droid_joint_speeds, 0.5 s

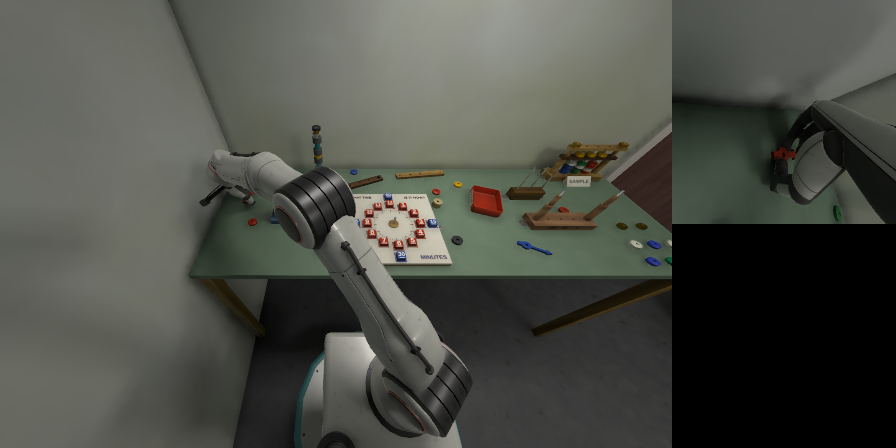R joints -44 43 71 -41 35 11, 678 511 783, 22 -21 -95, 75 66 2, 11, tips 24 43 154, 25 87 156, 9 63 96, -14 58 85, -31 57 78. Torso joints 347. Base. Head 0 50. Camera 19 159 1409, 64 0 -77, 0 -100 0

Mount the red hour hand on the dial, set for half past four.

[0.00, -0.25, -0.05, -0.05, 0.39, -0.11, 1.00, 0.000, 0.000, 0.000, 0.000, 0.000, 0.000, 0.000, 0.000, -0.006, 0.001, 0.001, -0.003, 0.000, 0.001, -0.005, 0.000, 0.000, 0.000, 0.000, 0.00, 0.00]
